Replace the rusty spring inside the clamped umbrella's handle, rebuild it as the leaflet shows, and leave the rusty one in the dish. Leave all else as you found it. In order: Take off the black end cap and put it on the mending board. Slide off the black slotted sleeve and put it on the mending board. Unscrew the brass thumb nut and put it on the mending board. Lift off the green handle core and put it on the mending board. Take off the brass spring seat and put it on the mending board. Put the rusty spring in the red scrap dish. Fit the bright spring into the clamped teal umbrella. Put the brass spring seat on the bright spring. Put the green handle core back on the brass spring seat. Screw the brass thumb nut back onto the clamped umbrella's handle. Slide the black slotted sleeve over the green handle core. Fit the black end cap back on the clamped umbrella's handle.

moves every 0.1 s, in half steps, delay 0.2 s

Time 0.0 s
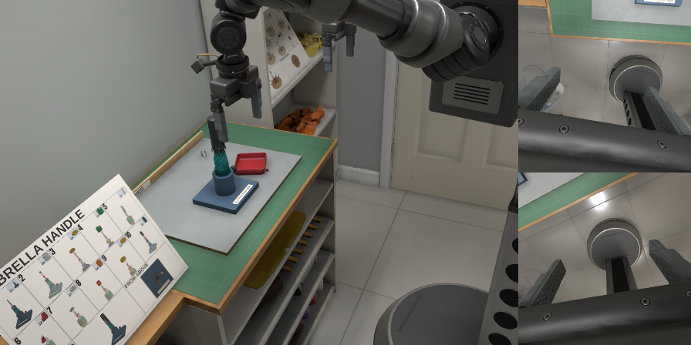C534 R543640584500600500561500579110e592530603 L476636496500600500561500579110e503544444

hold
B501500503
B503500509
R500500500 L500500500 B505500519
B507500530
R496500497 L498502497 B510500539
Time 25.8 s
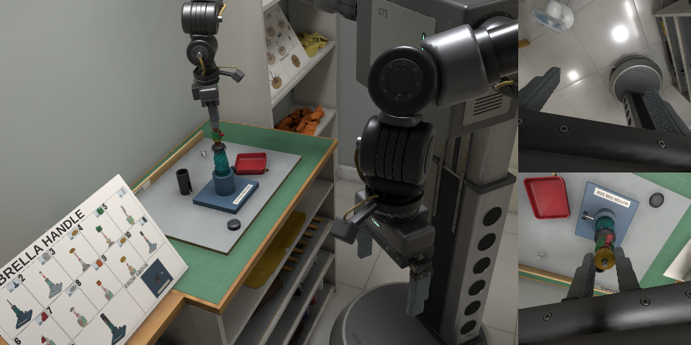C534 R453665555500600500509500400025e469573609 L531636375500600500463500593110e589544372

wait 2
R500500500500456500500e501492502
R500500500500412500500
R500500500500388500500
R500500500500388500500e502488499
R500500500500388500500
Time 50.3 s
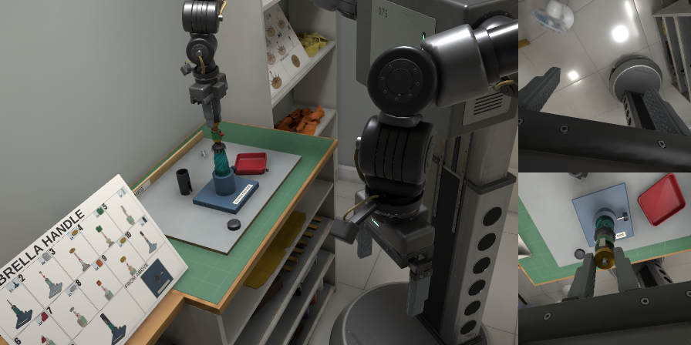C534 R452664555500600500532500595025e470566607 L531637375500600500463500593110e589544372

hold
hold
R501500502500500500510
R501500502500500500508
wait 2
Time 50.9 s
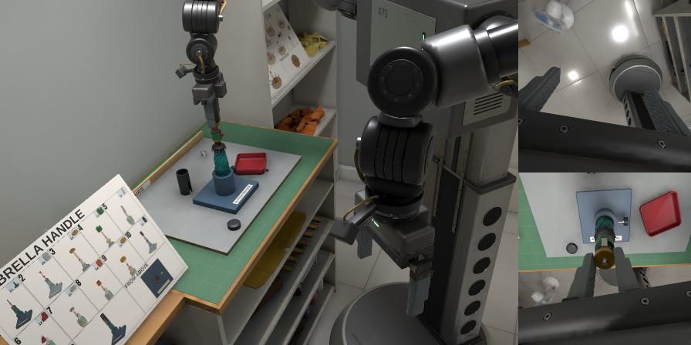C534 R452664555500600500530500596025e470566607 L531637375500600500463500593110e589544372

hold
hold
R499500498500524500500
R500500500500568500500
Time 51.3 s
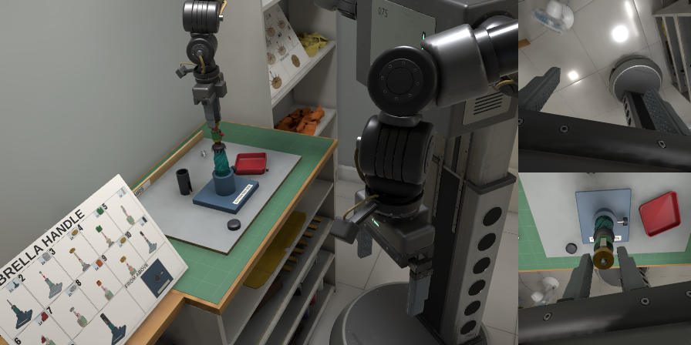C534 R452664556500600500530500595033e470566607 L531636375500600500463500593110e589544372

R500500500500602500500
R501498502500616500500e500506504
R501498502500618500500
R503500501500618500500
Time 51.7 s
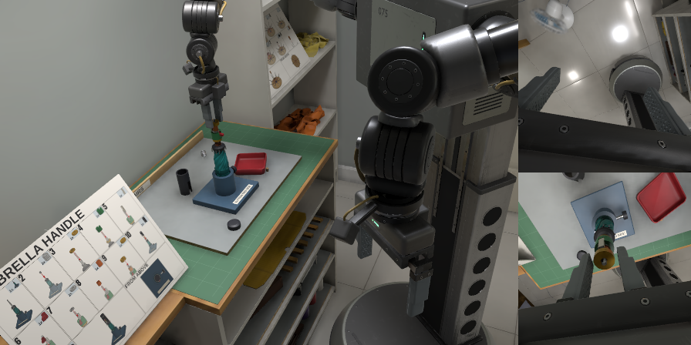C534 R452664556500600500578500563033e470568608 L530636375500600500463500593110e589544372

R502500499500618500500
R502500499500618500500e498506501
R499500498500618500500
R500500500500616500500
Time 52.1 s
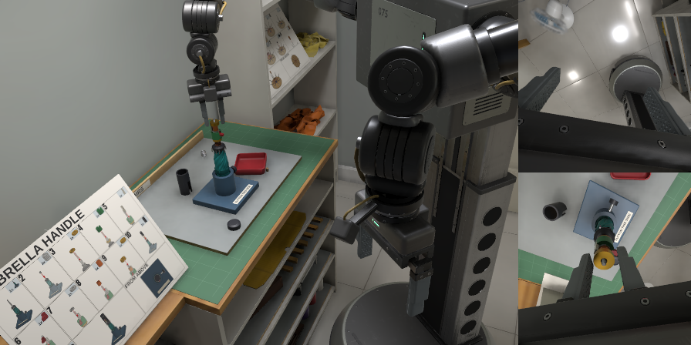C534 R453664556500600500599500486033e469570609 L531636375500600500463500593110e589544372

R500500500500618500500
R502500499500618500500e500506504
R502500499500618500500
R502500499500618500500
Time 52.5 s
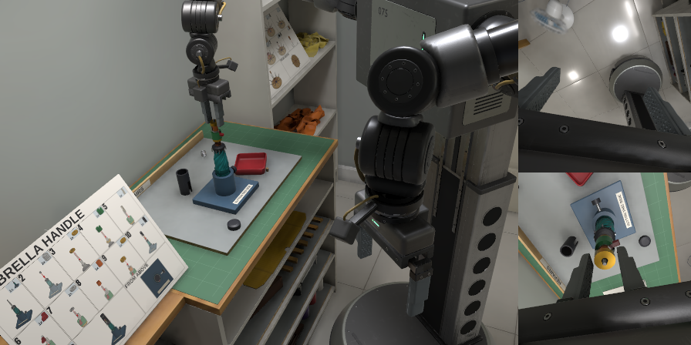C534 R453664555500600500566500425033e469572609 L531637375500600500463500593110e589544372

R500500500500616500500e499506503
R500500500500618500500
R497498499500618500500
R500500500500618500500e501494497
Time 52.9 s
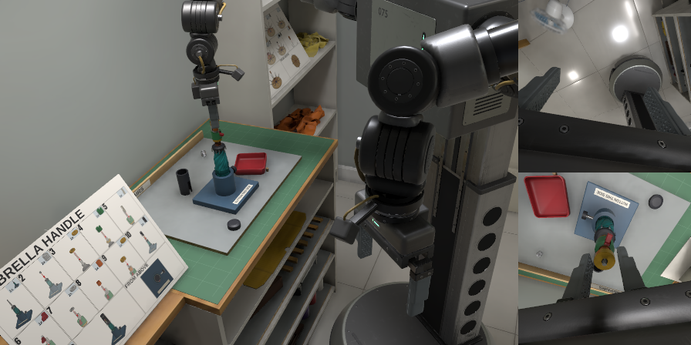C534 R453664555500600500491500400033e469573610 L531636375500600500463500593110e589544372

R500500500500618500500e502486495
R500500500500620500500
R500500500500618500500
R498500501500618500500e499508503
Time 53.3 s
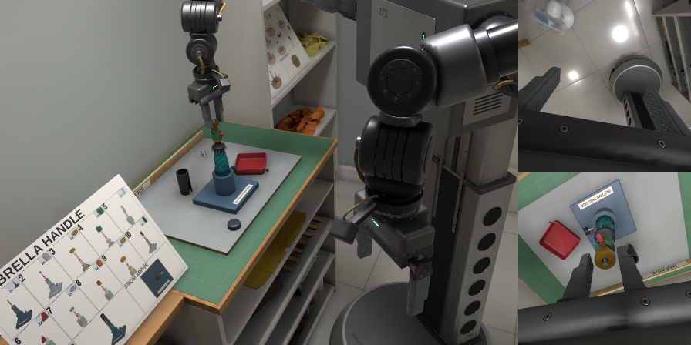C534 R452664555500600500415500447033e469572609 L531637375500600500463500593110e589544372

R498500501500618500500
R498500501500618500500e500496500
R501500502500618500500e502488499
R500498500500616500500
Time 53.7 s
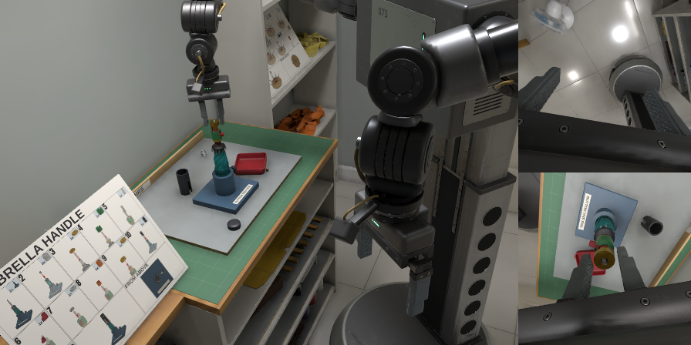C534 R452664555500600500401500515033e469574610 L530636375500600500463500593110e589544372

R502500499500616500500e500502500
R500500500499618498500
R498500501500594500500
R499500503500550500500
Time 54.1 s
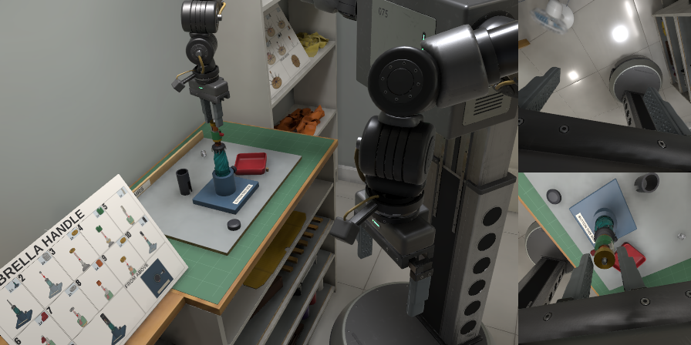C534 R452664555500600500452500587033e469573610 L531637375500600500463500593110e589544372

R501500502
hold
R502500499500500500485
hold
